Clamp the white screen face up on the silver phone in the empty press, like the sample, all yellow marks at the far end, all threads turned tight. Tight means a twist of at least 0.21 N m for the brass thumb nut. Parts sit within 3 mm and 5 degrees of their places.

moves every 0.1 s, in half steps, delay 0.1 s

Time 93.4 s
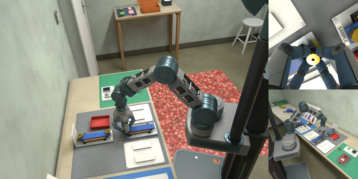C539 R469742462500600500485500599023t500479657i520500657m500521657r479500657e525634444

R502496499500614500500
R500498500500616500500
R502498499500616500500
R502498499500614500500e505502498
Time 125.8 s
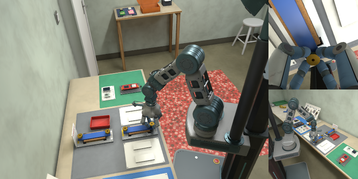C539 R508741467500600500596500527025t500479657i521500656m500522657r477500657e549622442

R501498502500606500500
R501498502500568500500
R501498502500526500500
Ri486500493m500482490
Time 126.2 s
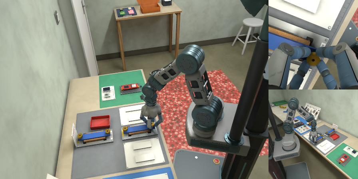C539 R508741467500600500595500469025t500479657i521500656m500523657r477500657e549622442

Rt500506497i492500496m500487494r511500495
Rt500508497i490500496m500485493r513500495
Rt500504498i495500498m500492497r507500497
Rt500501500i499500500m500499500r501500500
R501498502500496500500t500498500i502500500m500502500r498500500
R500498500500492500500t500497500i503500500m500503500r497500500
R500500500500468500500r498500499
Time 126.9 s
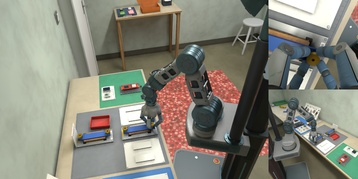C539 R508741468499600500595500469029t500477657i523500657m500525658r475500657e549622442

R502500499500426500500
R502500499500396500500t500498500i501500500
R500500500500386500500t500498500i502500500m500501500e506508499
R500500500500386500500t500498501i502500501r499500501
